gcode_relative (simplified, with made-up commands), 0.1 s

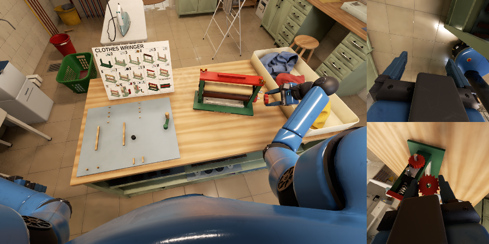R 524 -526 980, 48 37 -80, -87 12 -47, 49. L 321 669 797, 0 0 -100, 0 -100 0, 94. Base. Head -10 58. Camera 98 -12 1572, 52 -9 -85, -17 -99 0

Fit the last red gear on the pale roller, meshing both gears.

T1 G91 G1 X16.2 Y-12.1 Z-6.2 A2.0 B1.9 C-2.4 S38.9
